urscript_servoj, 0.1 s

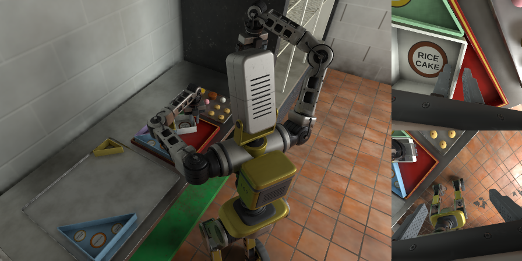R joints 164 22 -133 73 -28 110 -145, 363 -176 432, 0 0 -100, 0 -100 0, 110. L joints 84 13 -84 74 -97 93 47, 504 32 38, 0 0 -100, -23 -97 0, 22. Torso joints 417. Base. Camera -485 455 1031, 65 -28 -70, -41 -91 -1
servoj([2.8627, 0.3862, -2.3155, 1.2739, -0.4949, 1.9140, -2.5294]) # right
rq_move(0) # right
servoj([1.4687, 0.2303, -1.4616, 1.2885, -1.6924, 1.6270, 0.8205]) # left
rq_move(204) # left
set_torso([0.417])
set_base([0.000, 0.000, 0.0000])

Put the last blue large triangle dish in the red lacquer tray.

servoj([1.4720, 0.2298, -1.4602, 1.2885, -1.6904, 1.6304, 0.8209]) # left
